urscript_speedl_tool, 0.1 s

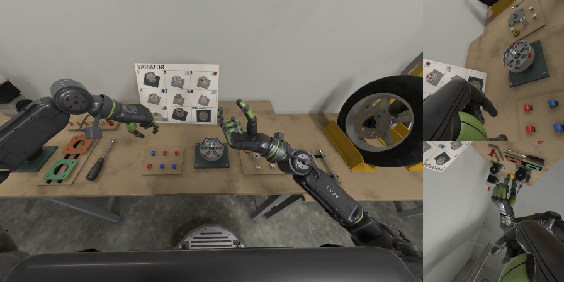R 48 230 290, -44 -80 40, -86 51 8, 22, tips 15 21 124, 15 74 125, 6 43 74, -10 40 66, -22 39 60. L -231 385 342, -6 99 13, -89 1 -45, 16, tips 15 -25 124, 16 -69 125, 6 -43 75, -10 -40 66, -22 -39 60. Base. Head -1 51. Camera 1352, 0 78 62, 100 0 0

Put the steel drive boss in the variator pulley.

speedl(in_tool([0.138, 0.002, -0.063, 0.01, 1.11, 0.51]), a=5) # right
rq_move(195) # right
set_thumb([0.000, 0.000, 0.000]) # right
set_index([0.000, 0.000, 0.000]) # right
set_middle([0.000, 0.000, 0.000]) # right
set_ring([0.000, 0.000, 0.000]) # right
set_little([0.000, 0.000, 0.000]) # right
speedl(in_tool([0.045, -0.164, 0.163, 0.24, -0.33, 1.07]), a=5) # left
rq_move(212) # left
set_thumb([0.000, 0.000, 0.000]) # left
set_index([0.000, 0.000, 0.000]) # left
set_middle([0.000, 0.000, 0.000]) # left
set_ring([0.000, 0.000, 0.000]) # left
set_little([0.000, 0.000, 0.000]) # left
set_base([0.000, 0.000, 0.00])
set_head([0.00, 0.00])
